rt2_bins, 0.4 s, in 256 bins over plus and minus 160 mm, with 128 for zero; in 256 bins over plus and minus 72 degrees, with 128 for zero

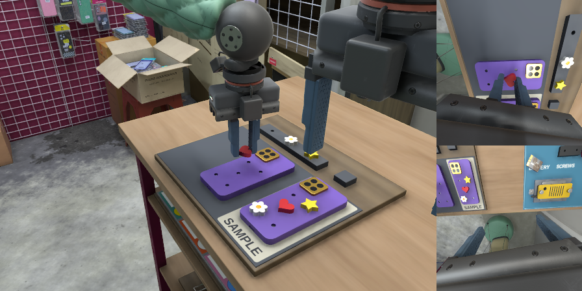R 615 -335 244, 0 0 -100, 0 -100 0, 110. L 749 -38 71, 0 0 -100, 91 -41 0, 23. Camera 352 -451 426, 54 66 -52, 76 -65 -3

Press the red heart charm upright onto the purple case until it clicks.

0 128 128 128 128 128 128 0 115 122 119 128 128 149 255
